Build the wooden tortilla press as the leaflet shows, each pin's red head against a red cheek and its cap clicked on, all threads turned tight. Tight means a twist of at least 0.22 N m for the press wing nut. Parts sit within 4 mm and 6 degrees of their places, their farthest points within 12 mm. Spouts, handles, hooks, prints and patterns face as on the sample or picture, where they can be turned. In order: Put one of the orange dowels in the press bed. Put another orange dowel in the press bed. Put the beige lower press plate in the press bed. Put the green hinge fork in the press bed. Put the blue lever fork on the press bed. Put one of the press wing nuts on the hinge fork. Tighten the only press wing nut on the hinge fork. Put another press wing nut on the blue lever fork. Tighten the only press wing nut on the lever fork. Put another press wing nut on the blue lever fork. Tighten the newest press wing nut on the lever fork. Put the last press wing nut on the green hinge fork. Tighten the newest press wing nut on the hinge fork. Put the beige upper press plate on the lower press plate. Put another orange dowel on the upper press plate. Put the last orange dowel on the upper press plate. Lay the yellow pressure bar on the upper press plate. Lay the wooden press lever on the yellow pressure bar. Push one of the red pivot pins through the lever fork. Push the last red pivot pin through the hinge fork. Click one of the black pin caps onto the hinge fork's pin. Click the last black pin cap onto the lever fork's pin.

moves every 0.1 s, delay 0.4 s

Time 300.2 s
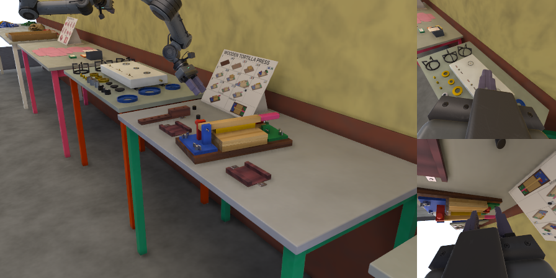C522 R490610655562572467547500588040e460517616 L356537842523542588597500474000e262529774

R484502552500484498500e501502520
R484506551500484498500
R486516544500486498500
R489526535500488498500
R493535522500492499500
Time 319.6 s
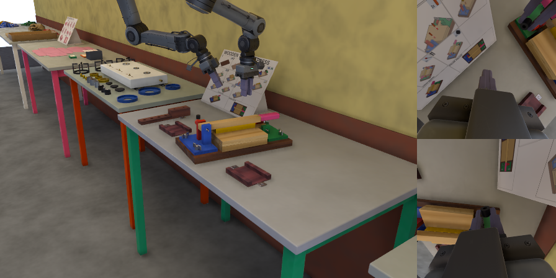C522 R540610643499600499575501567019e494509596 L512609674548586482466500406000e410556733

B547477439
B546477439
B542480445
B533485456
B521491472
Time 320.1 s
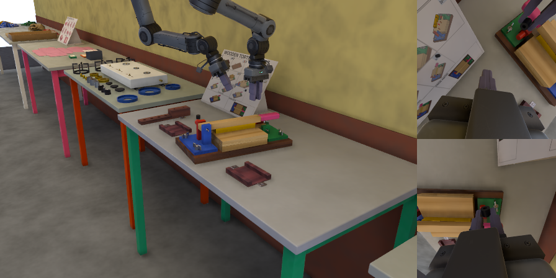C522 R549610623500600499582501557019e499509582 L526609657546586477455500411000e432556728

hold
hold
hold
hold
hold
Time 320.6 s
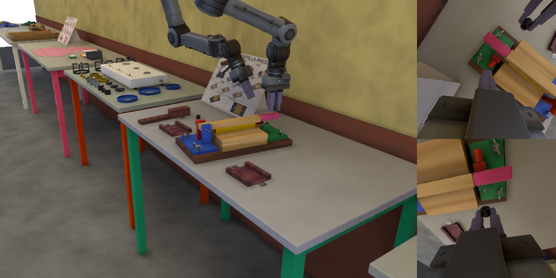C522 R561610588499600500591501541019e503509558 L544608626541586469439500421000e464556714

hold
hold
hold
R500509499 L500509500
R500519499 L500520499
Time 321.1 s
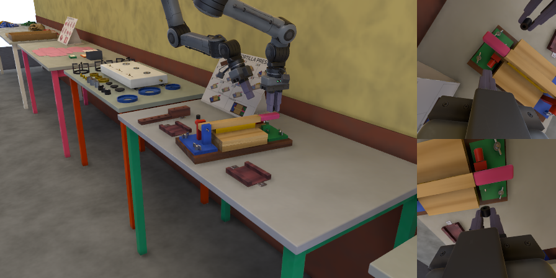C522 R560610589499600499591501541019e502509558 L543609627540586469439500421000e464556714

R500527500 L500528499
R500532499 L501533499
R500534498 L501535499
R500532498 L500533499
R500526499 L500527499
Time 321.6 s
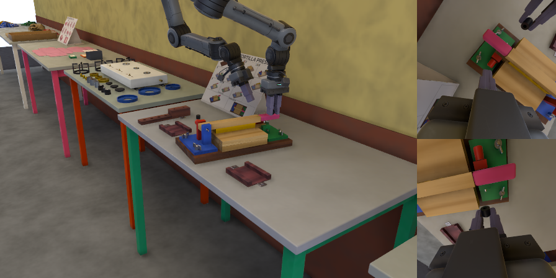C522 R560614589499600500591501541019e503511560 L543613627540586469439500421000e464556714

R501519499 L500519499500501500500
R501510499 L500510500
hold
hold
hold
